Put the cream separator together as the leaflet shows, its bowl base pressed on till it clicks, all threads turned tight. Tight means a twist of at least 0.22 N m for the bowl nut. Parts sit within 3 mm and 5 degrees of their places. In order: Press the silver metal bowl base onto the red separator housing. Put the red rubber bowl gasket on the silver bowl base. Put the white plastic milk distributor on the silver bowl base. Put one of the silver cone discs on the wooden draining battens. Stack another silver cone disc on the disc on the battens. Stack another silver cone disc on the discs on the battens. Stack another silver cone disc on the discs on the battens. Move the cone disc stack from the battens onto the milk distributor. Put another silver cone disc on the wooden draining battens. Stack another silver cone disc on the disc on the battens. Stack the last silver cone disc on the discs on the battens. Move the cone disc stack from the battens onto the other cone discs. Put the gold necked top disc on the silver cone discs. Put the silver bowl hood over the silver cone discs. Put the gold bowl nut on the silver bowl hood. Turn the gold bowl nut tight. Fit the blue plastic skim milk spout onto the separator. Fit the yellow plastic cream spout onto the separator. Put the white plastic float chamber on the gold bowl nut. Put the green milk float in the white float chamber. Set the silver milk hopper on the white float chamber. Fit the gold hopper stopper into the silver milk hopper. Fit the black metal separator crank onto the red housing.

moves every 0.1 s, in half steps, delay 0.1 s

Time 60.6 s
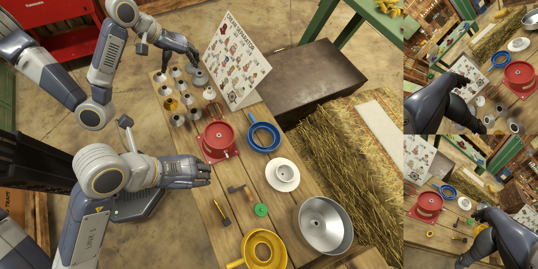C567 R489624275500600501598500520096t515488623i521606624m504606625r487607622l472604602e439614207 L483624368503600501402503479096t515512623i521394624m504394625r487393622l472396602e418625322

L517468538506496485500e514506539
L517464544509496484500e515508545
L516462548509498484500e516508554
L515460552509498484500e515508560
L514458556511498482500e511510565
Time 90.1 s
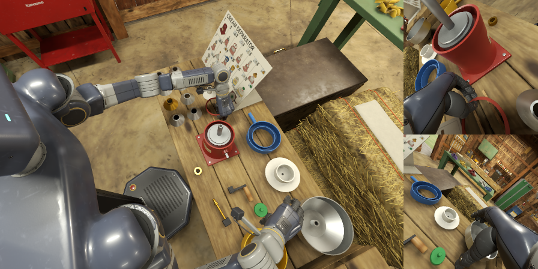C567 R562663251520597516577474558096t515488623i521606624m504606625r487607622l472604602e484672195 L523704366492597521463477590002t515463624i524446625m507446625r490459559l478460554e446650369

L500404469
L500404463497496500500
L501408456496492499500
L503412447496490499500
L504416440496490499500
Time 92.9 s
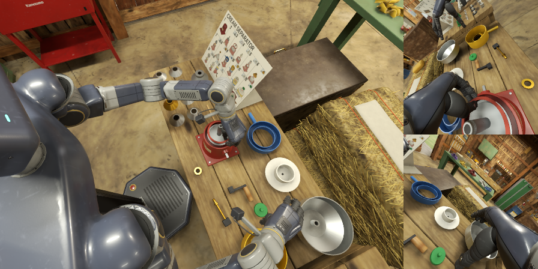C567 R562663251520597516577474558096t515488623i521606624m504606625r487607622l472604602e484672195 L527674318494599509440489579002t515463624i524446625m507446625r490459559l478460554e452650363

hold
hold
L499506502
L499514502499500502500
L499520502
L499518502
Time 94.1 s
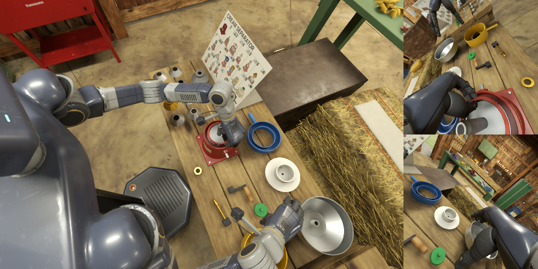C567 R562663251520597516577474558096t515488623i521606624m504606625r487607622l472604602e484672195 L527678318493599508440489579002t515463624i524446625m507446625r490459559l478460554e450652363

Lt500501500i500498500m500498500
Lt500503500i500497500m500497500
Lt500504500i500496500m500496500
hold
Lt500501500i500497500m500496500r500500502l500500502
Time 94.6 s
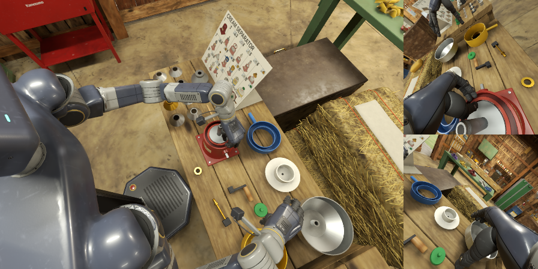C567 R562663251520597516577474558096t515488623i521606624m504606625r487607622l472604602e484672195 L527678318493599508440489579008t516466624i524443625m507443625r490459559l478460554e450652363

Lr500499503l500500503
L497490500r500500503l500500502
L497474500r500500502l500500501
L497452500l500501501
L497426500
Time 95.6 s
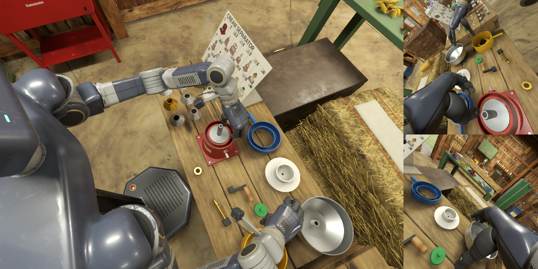C567 R562663251520597516577474558096t515488623i521606624m504606625r487607622l472604602e484672195 L526655324493600507437490577040t515480624i524425625m507426625r490459565l479461559e454641367

L479520602498480499500l500500501e450520534
L480532598498480499500e450526528
L482542592500476497500e447532523
L482552589500476497500
L480554588500478497500
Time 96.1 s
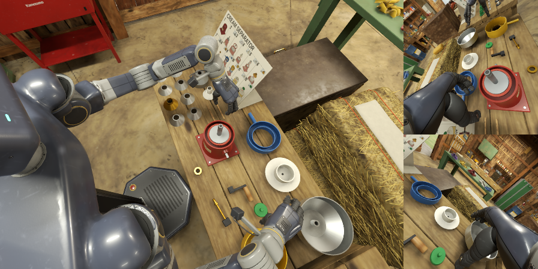C567 R562663251520597516577474558096t515488623i521606624m504606625r487607622l472604602e484672195 L521661351494600504422493562046t515484624i524423625m506423625r490459566l478461560e440647376

L480556588498480496500
L480556588498480496500
L483556588500480497500
L483554588500480497500
L482554587500480497500
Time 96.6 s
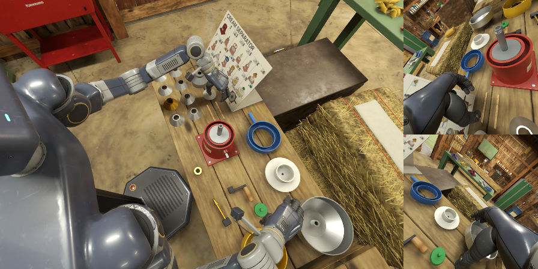C567 R562663251520597516577474558096t515488623i521606624m504606625r487607622l472604602e484672195 L517677376497600501411496545046t515484624i524423625m506423625r490459566l478461560e428656377

L482554587500480497500e473510504
L483552585500480497500e479504503
L484548578500482497500e486504501
L485540561500486497500e492504501
L491528542501490498500
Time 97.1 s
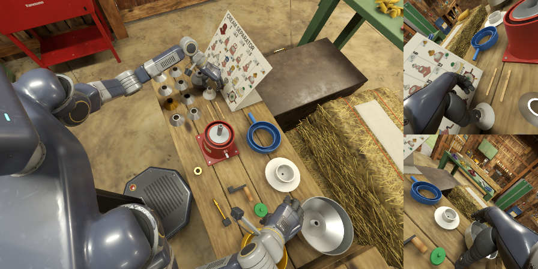C567 R562663251520597515577474558096t515488623i521606624m504606625r487607622l472604602e484672195 L513692399499600500404499527046t515484624i524423625m506423625r490459566l478461560e421659378

L493514523501494498500
hold
hold
hold
L500498500
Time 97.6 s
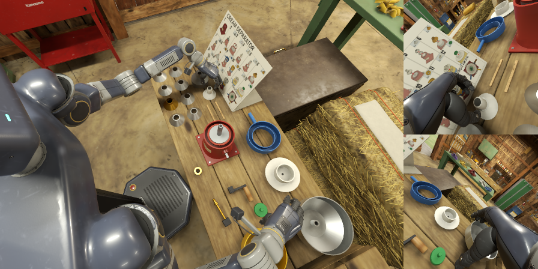C567 R562663251520597515577474558096t515488623i521606624m504606625r487607622l472604602e484672194 L511696405500600500403500522046t515484624i524423625m506423625r490459566l478461560e421659378

L500500500
L498508499
L497518497
L498526499
L497530500
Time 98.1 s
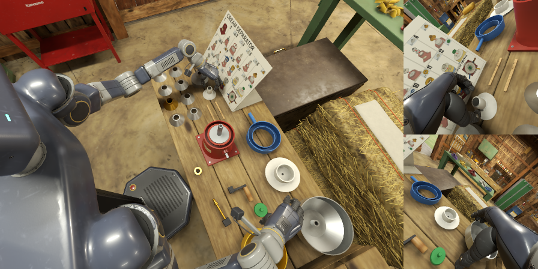C567 R562663251520597516577474558096t515488623i521606624m504606625r487607622l472604602e484672194 L512699405500600500403500523046t515484624i524423625m506423625r490459566l478461560e421660377

L497528500
L498520499
L498508499
hold
hold
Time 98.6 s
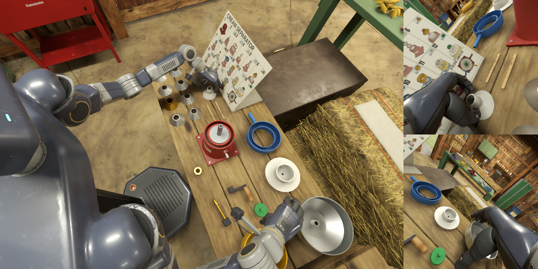C567 R562663251520597515577474558096t515488623i521606624m504606625r487607622l472604602e484672194 L511705405500600500403500523046t515484624i524423625m506423625r490459566l478461560e421661376

Lt500495500i500505500m500505500
hold
Lt500495500i500505500m500505500
Lt500496500i500504500m500505500
Lt500496500i500504500m500505500
Lt500496500i500504500m500505500
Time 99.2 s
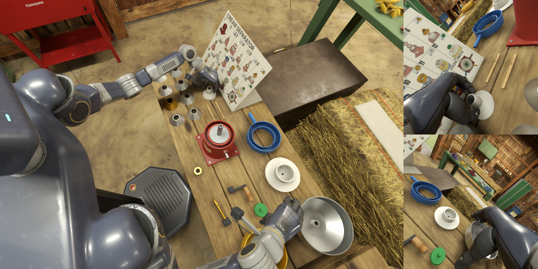C567 R562663251520597515577474558096t515488623i521606624m504606625r487607622l472604602e484672194 L511704405500600500403500523033t515478624i524429625m506430626r490459566l478461560e421661376

L498500499t500496500i500504500m500505500
Lt500496500i500504500m500505500
Lt500496500i500504500m500505500
Lt500501500i500504500m500501500
Lt500498499i500501500m500502499
Lt501493498i499501499m500503498r500500499l501500499
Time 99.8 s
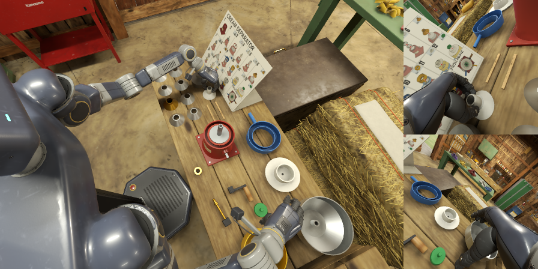C567 R562663251520597515577474558096t515488623i521606624m504606625r487607622l472604602e484672194 L512705405500600500403500523024t515474625i524435625m506436626r490459566l478461560e421661376

Lt501488497i499503499m500505498r500500497l501500497
hold
Li500504499r500500497l501500497
Lm500505498r500500497l501500498
Ll500500498
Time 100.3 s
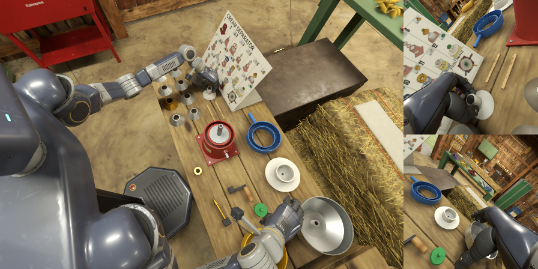C567 R562663251520597515577474558096t515488623i521606624m504606625r487607622l472604602e484672194 L512705405500600500403500523022t515473624i524435625m506436625r490460562l479461556e421662375

Li499504499r500500497l500500498
hold
L498490499r500499497l500499498
L498476496
L499460489
L500452479r500499498l500499498
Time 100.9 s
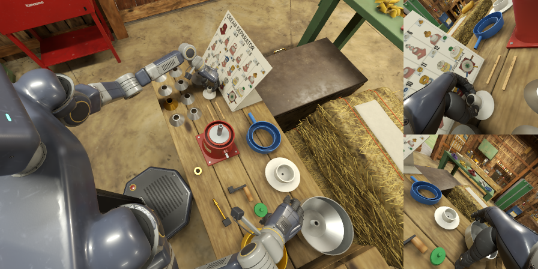C567 R562663251520597515577474558096t515488623i521606624m504606625r487607622l472604602e484672194 L512701405500600500403500523022t515473624i524435625m506436625r490459558l479460553e421661376

L503446463
L505440444t500490498
L506436431t500489498i499505499m500506498r499499499e499498502
L507434424500500500500e502494504
L505432423
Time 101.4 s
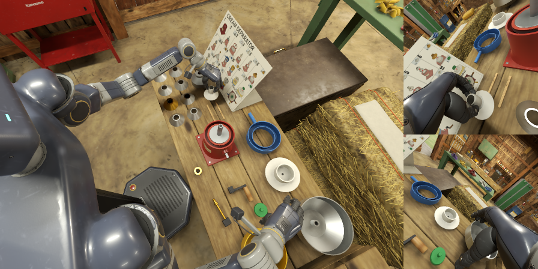C567 R562663251520597515577474558096t515488623i521606624m504606625r487607622l472604602e484672194 L513686391500600500403500522022t515473624i523435625m506436625r490458556l478459551e420661376

L507430424
L507430424
L507432424
L507432424
L507432424
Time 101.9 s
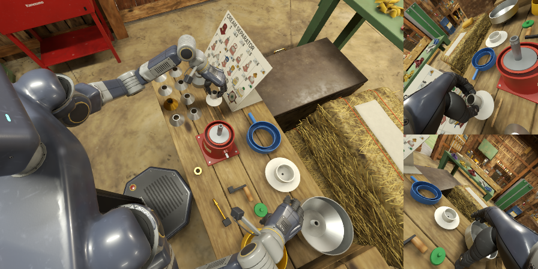C567 R562663251520597515577474558096t515488623i521606624m504606625r487607622l472604602e484672195 L515667370500600500403500522022t515473624i523435625m506436625r490458556l478459551e425658377

L507430424
L507432424
L508436420e545460499
L506444416
L506458413
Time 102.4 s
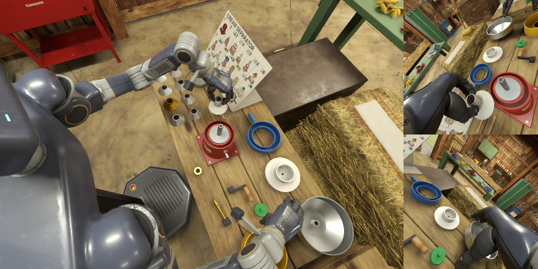C567 R562663251520597516577474558096t515488623i521606624m504606625r487607622l472604602e484672195 L518649348500600500403500522022t515473624i523435625m506436625r490458556l478459551e437649377

L507476411
L507500424
L503522447
L499532470
L499532489
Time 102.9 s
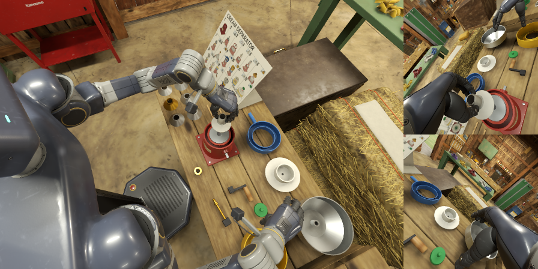C567 R562663251520597516577474558096t515488623i521606624m504606625r487607622l472604602e484672195 L520648329500600500403500522022t515473624i523435625m506436625r490458556l478459551e447646371

L498524499
hold
hold
hold
L496504502498500496500
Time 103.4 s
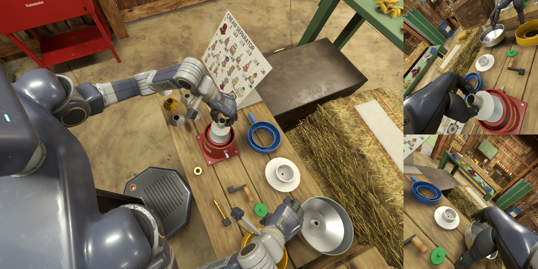C567 R562663251520597516577474558096t515488623i521606624m504606625r487607622l472604602e484672195 L520652328500600500403500522022t515473624i523435625m506436625r490458556l478459551e446649370

L493512502497500495500
L493520502
L496524502
L497528500e486514501
L497528500
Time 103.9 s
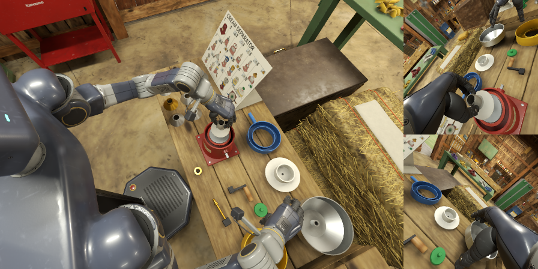C567 R562663251520597516577474558096t515488623i521606624m504606625r487607622l472604602e484672195 L520657328502600499403502522022t515473624i523435625m506436625r490458556l478459551e442653370

L497528500
L497528500
L497526500
L497526500
L497524500
